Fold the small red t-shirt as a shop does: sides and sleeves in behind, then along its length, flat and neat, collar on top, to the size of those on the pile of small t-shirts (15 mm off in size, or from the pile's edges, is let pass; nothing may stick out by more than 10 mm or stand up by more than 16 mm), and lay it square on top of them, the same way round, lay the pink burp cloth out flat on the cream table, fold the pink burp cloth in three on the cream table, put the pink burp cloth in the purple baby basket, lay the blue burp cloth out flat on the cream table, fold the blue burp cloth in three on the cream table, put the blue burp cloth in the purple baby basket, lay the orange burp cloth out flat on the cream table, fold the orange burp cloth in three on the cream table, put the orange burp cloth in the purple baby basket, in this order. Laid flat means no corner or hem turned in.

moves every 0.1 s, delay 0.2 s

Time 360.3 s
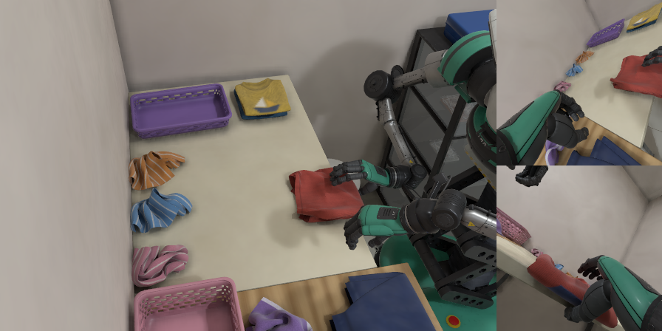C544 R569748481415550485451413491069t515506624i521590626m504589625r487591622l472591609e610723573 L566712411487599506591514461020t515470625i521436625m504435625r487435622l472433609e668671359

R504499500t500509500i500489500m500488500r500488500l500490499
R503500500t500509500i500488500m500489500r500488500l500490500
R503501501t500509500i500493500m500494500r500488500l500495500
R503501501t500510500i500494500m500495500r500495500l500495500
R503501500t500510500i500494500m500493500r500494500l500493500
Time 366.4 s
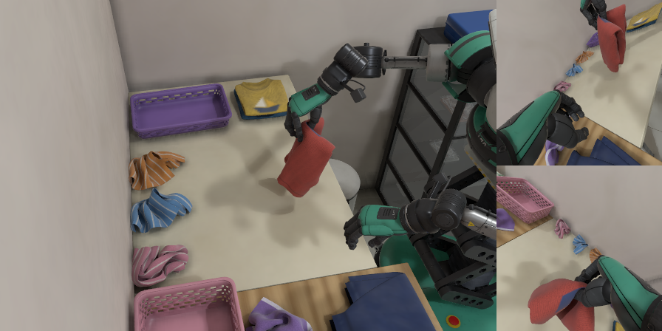C544 R536695480496600499403496474003t515536626i522553626m504555626r488545621l472549610e587690558 L566712411487599506591514461020t515470625i521436625m504435625r487435622l472433609e668671359

hold
hold
hold
hold
hold
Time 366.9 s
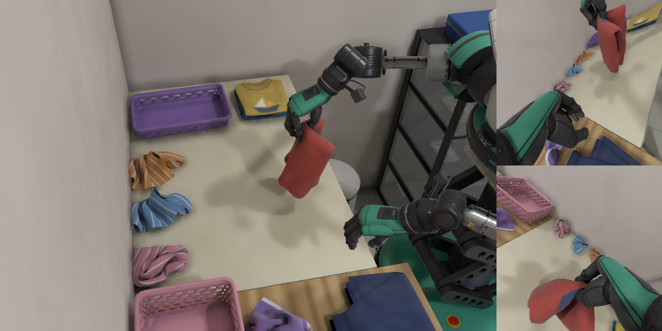C544 R536696480496600499403496474003t515536626i522553626m504555626r488545621l472549610e587690558 L566712411487599506591514461020t515470625i521436625m504435625r487435622l472433609e668671359

hold
hold
hold
hold
hold
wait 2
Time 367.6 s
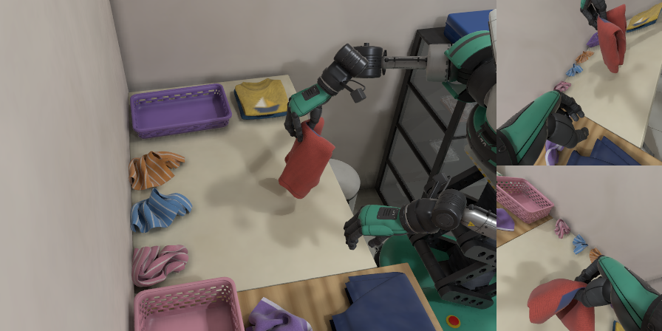C544 R536696480496600499403496474003t515536626i522553626m504555626r488545621l472549610e587690558 L566712411487599506591514461020t515470625i521436625m504435625r487435622l472433609e668671359

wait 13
R500499500
R501494500e501499497 L501495500e500501500
R502486500e504497493 L501486501500500501500e501501500
R502478501e507492490 L501478500e501495501
R502473501e508488488 L502473500e500491503
